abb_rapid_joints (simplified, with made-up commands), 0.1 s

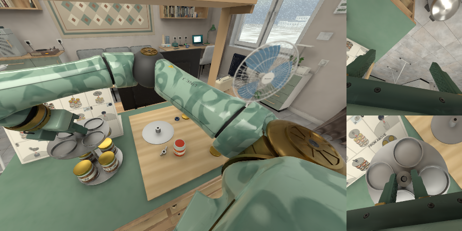R joints 115 11 -94 87 129 -136 -5, 564 -83 214, 31 -39 -86, -79 -62 0, 28. L joints 90 64 -36 127 153 -153 120, 444 315 309, 43 -1 -90, -1 100 -1, 110. Torso joints 245. Base. Head -52 39. Camera 160 -67 490, 48 -61 -63, -78 -62 0
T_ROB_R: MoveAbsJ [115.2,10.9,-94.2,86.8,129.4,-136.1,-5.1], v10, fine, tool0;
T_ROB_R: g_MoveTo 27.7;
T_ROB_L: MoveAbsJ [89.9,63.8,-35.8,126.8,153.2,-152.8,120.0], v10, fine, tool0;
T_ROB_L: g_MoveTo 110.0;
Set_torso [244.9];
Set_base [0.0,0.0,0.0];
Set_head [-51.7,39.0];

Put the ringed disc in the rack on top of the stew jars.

T_ROB_R: MoveAbsJ [113.3,11.0,-94.5,87.6,127.1,-135.1,-4.8], v80, fine, tool0;
T_ROB_R: g_MoveTo 14.4;
T_ROB_L: MoveAbsJ [89.8,63.8,-35.8,126.8,153.2,-152.8,120.0], v10, fine, tool0;
